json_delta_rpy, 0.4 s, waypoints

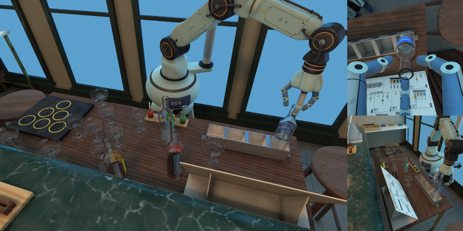R 517 325 246, 1 -1 -100, 94 35 1, 49, tips 0 -32 146, 28 16 146, -28 16 146. Base. Camera 1004 -227 714, -75 16 -64, 21 98 -1

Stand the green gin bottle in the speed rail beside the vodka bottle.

{"arm": {"position": {"x": -15.1, "y": -38.3, "z": 56.0}, "rotation": {"roll": 0.5, "pitch": 0.3, "yaw": -2.1}, "grip": 0.35, "thumb": {"thumb_x": 0.0, "thumb_y": -0.5, "thumb_z": 0.0}, "index": {"index_x": 0.8, "index_y": 0.4, "index_z": -0.1}, "middle": {"middle_x": 0.1, "middle_y": -0.4, "middle_z": -0.1}}}
